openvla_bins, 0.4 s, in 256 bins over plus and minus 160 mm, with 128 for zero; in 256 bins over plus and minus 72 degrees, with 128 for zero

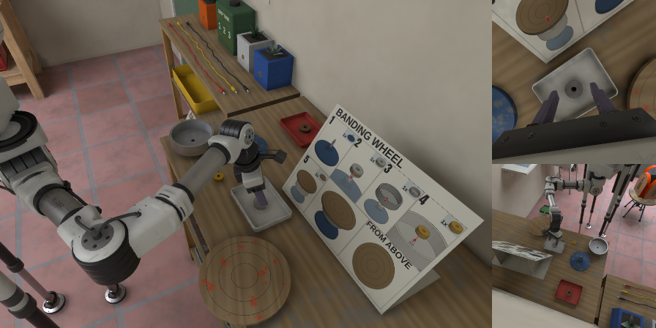R 42 78 916, 29 66 70, 11 70 -70, 60. Base. Camera 766, 0 -71 -71

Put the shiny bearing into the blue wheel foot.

126 140 144 128 128 128 120 128 128 128
